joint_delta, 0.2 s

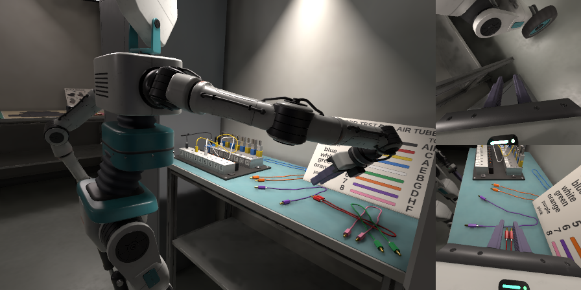R joints 67 63 -72 52 130 -86 83, 518 -404 923, 13 72 -68, 99 -17 0, 25. L joints -52 17 11 73 113 -27 -31, 64 372 513, 49 -19 -85, -77 36 -52, 30. Torso joints 376. Base. Camera -250 -860 1207, 58 78 -21, 81 -59 5

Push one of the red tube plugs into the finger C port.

R500500500500500500500495 L500500500500500500499500 B500500500
